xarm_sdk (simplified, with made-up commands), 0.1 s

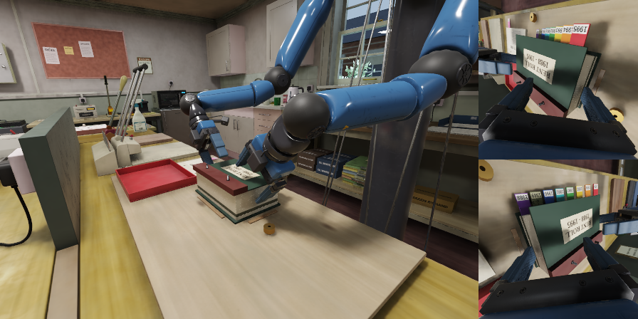R 537 -217 112, -2 68 -74, -2 74 68, 94. L 534 -39 111, 1 -68 -74, -2 74 -68, 94. Base. Camera 829 364 321, -52 -80 -30, -83 55 -3
right.set_servo_cartesian([536.8, -216.6, 112.3, 137.4, -0.2, -178.6])
right.set_gripper_position(850)
left.set_servo_cartesian([533.8, -39.4, 110.6, -137.4, -0.3, -178.9])
left.set_gripper_position(850)
base.move(0.0, 0.0, 0.0)

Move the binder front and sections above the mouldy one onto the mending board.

right.set_servo_cartesian([536.8, -214.0, 96.4, 137.6, 0.0, -178.6])
left.set_servo_cartesian([533.9, -41.6, 92.5, -137.5, -0.3, -178.8])
base.move(0.1, -0.1, 0.0)
